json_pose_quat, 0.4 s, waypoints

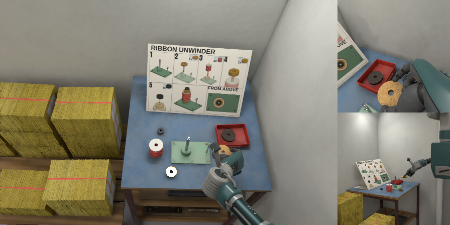R 522 -426 923, 66 16 -73, 25 -97 1, 34, tips 16 12 125, 15 79 125, 6 44 65, -10 41 59, -21 40 53. Base. Camera 87 -192 1821, 56 -2 -83, 1 -100 4
{"arm": {"position": [0.522, -0.426, 0.923], "rotation": [0.041, -0.923, -0.116, -0.363], "gripper": 0.034, "thumb": [0.016, 0.012, 0.125], "index": [0.015, 0.079, 0.125], "middle": [0.006, 0.044, 0.065], "ring": [-0.010, 0.041, 0.059], "little": [-0.021, 0.040, 0.053]}, "base": [0.000, 0.000, 0.000]}

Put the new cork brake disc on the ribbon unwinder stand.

{"arm": {"position": [0.511, -0.309, 0.977], "rotation": [0.043, -0.923, -0.117, -0.363], "gripper": 0.019, "thumb": [0.016, 0.020, 0.124], "index": [0.015, 0.073, 0.125], "ring": [-0.010, 0.042, 0.058]}}
